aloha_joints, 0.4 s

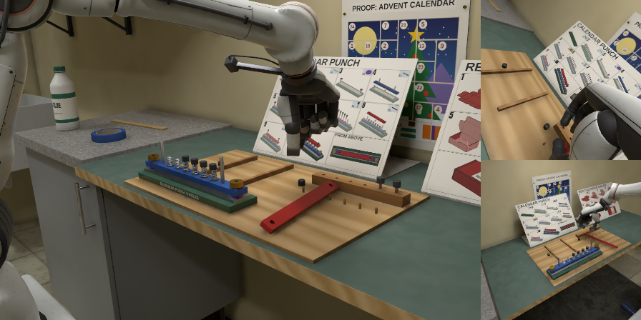R joints 23 14 92 23 63 -87, 665 -114 962, 5 4 -100, 88 48 6, 13, tips 24 43 155, 24 92 157, 9 62 105, -14 57 94, -31 56 84. Torso joints 363. Base. Camera -57 -750 1229, 63 72 -28, 74 -67 -5
[0.402, 0.236, 1.610, 0.394, 1.100, -1.516, 0.10, 0.024, 0.043, 0.155, 0.024, 0.092, 0.157, 0.009, 0.062, 0.105, -0.014, 0.057, 0.094, -0.031, 0.056, 0.084, 0.363, 0.000, 0.000, 0.000]

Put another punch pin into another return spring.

[0.496, 0.474, 1.300, 0.348, 1.225, -1.589, 0.10, 0.024, 0.043, 0.154, 0.024, 0.092, 0.157, 0.008, 0.062, 0.105, -0.014, 0.058, 0.093, -0.030, 0.056, 0.084, 0.363, 0.000, 0.000, 0.000]
